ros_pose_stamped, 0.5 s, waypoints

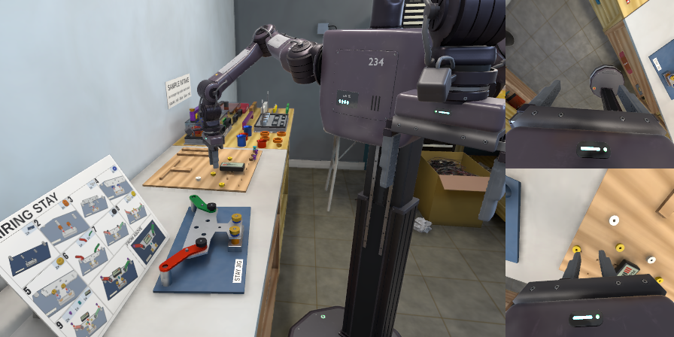R 185 -575 959, 0 1 -100, -30 -95 -1, 34. L 460 302 1248, 0 0 -100, 0 -100 0, 110. Base. Camera 880 429 1441, -62 -69 -39, -74 67 -2
right_pose: {position: {x: 0.1854, y: -0.5745, z: 0.9590}, orientation: {x: -0.989, y: 0.150, z: 0.001, w: 0.003}}
right_gripper: {position: 0.0338}
left_pose: {position: {x: 0.4600, y: 0.3023, z: 1.2480}, orientation: {x: 1.000, y: 0.000, z: -0.001, w: 0.000}}
left_gripper: {position: 0.1100}
base: {forward: 0.0000, left: 0.0000, turn_left: 0.000}

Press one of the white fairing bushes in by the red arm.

right_pose: {position: {x: 0.0726, y: -0.7184, z: 0.9311}, orientation: {x: -0.979, y: 0.205, z: -0.001, w: 0.000}}
left_pose: {position: {x: 0.4601, y: 0.3021, z: 1.2480}, orientation: {x: 1.000, y: 0.000, z: -0.001, w: 0.001}}
base: {forward: 0.0001, left: 0.0001, turn_left: 0.000}
